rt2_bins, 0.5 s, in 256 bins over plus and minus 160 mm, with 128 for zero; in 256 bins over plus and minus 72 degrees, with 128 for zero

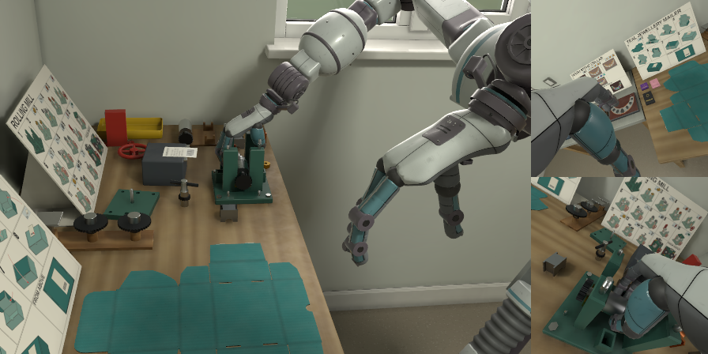R 506 -604 64, 2 7 -100, 97 -23 1, 36, tips 21 33 153, 34 88 154, 9 89 154. L 564 209 372, 0 0 -100, -100 0 0, 119, tips 21 13 152, 30 -130 154, 6 -130 154. Base. Camera 952 703 758, -33 -82 -47, -94 34 5

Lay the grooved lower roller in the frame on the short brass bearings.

0 128 128 127 128 128 128 172 124 103 136 129 141 131 129 141 132 128 128 128 128 128 128 0 128 128 128 128 128 128 128 128 128 128 128 128
